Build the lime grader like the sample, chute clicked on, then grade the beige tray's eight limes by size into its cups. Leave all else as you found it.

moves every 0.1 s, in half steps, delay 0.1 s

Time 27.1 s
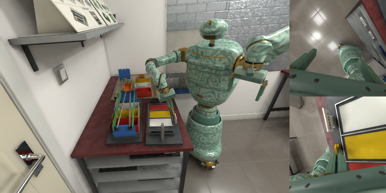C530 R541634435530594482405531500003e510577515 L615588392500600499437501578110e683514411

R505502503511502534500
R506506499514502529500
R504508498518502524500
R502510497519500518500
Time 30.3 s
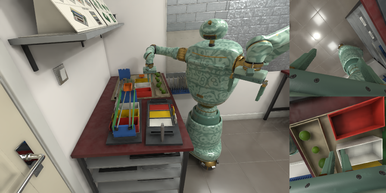C530 R503621534500600499400500498017e522570601 L615588392500600500437501578110e683514411

R453498620503498499500
R453498620502498501500
R453500620502498501500e560536540
R452500622e551528532
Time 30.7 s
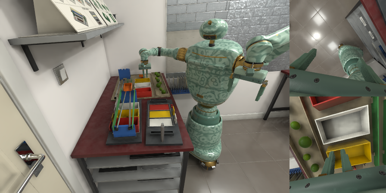C530 R493621556500600498400500497017e537579614 L615588392500600500437501578110e683514411

R454502618503498499500e541512525
R458510609e534506518
R465522592e525510512
R477536559e514506507
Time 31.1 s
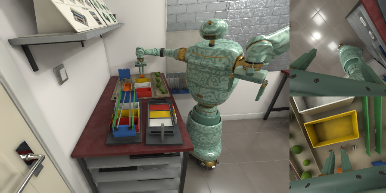C530 R484623579501600499400501496017e544581618 L615588392500600499437501578110e683513411

R489542527502498501500e508506503
R496528509e506508502
hold
hold
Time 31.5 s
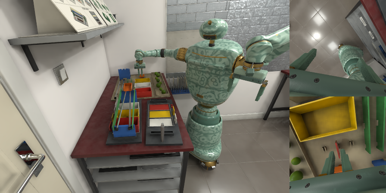C530 R483629583501600499400501495017e546583618 L615588392500600499437501578110e683513411

hold
R500520500
R500540500502502501500
R500544500
